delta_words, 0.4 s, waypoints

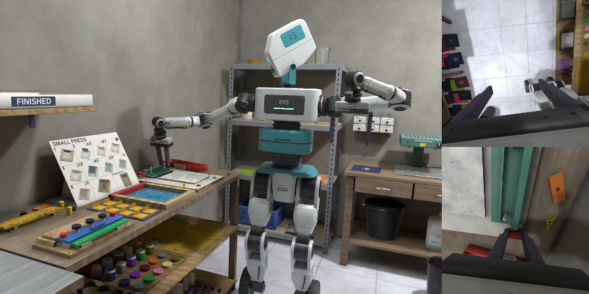R -320 439 2108, 10 97 23, -91 0 42, 37. L 542 196 1507, 0 100 0, -93 0 36, 128. Base. Camera 1275, 0 15 99, 100 -3 0

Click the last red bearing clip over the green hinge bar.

R left 1 down 5 near 4 tipaway 0 close 10 L right 1 B500500500
